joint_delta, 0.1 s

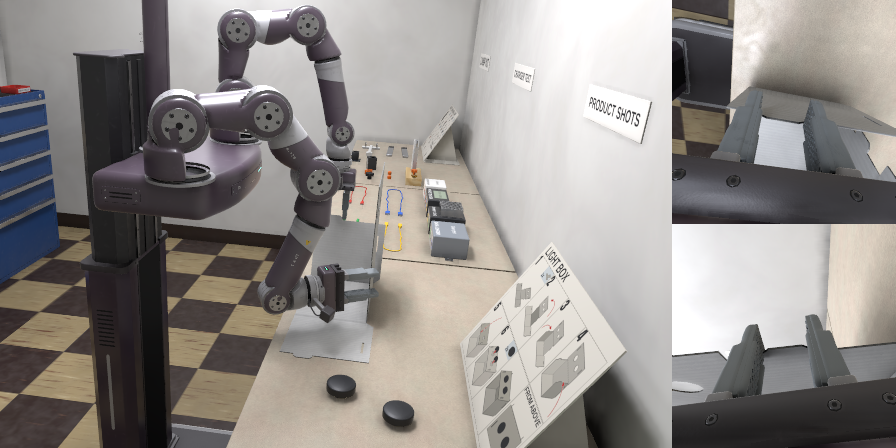R joints -21 83 45 75 -4 -116 -93, 439 -30 112, 91 41 5, 6 0 -100, 39. L joints 15 1 69 95 0 14 -105, 319 260 172, 1 0 -100, 100 1 1, 39. Torso joints 825. Base. Camera 454 -1194 651, -9 94 -33, 99 11 7

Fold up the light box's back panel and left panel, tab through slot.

R502503521463494517498496 L492510508493502488507496 T508 B500500500
